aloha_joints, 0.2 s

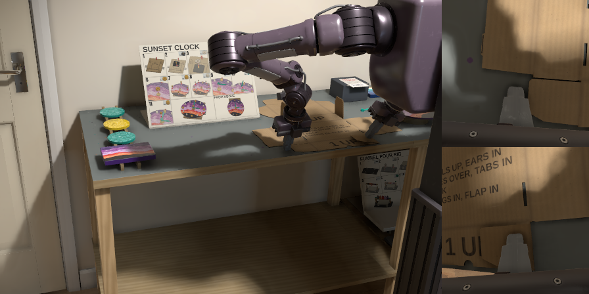R joints 60 56 -97 119 -36 -32 134, 409 -100 20, 34 33 -88, 1 -94 -35, 0. L joints 65 63 -99 121 -48 -39 134, 402 210 15, 34 -5 -94, 1 -100 5, 0. Torso joints 793. Base. Camera -997 885 695, 87 -28 -41, -30 -95 2
[1.127, 1.107, -1.736, 2.109, -0.846, -0.685, 2.345, 0.00, 1.049, 0.980, -1.691, 2.072, -0.620, -0.558, 2.331, 0.00, 0.793, 0.000, 0.000, 0.000]

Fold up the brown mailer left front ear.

[1.118, 1.063, -1.732, 2.089, -0.860, -0.699, 2.371, 0.00, 1.047, 0.978, -1.694, 2.061, -0.617, -0.553, 2.324, 0.01, 0.792, 0.000, 0.000, 0.000]
